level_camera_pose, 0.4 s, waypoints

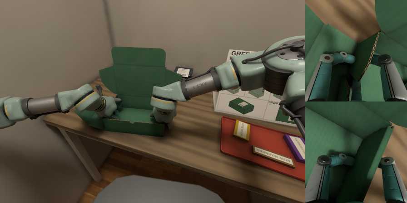R 56 442 426, 8 88 48, 99 0 -16, 7, tips 0 -12 131, 7 9 129, -5 9 130. L -179 435 473, 17 78 60, 61 -56 56, 0, tips 0 8 132, 10 -5 133, -5 -1 132. Base. Head 8 38. Camera 1250, 0 62 78, 100 0 0
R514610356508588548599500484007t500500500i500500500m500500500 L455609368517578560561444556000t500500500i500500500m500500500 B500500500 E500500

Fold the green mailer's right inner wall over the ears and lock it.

R514615357507586551599500485000t500502499i498497500m500497500 L455610369517579559561444556012t500484486i477515477m521510478 E501500
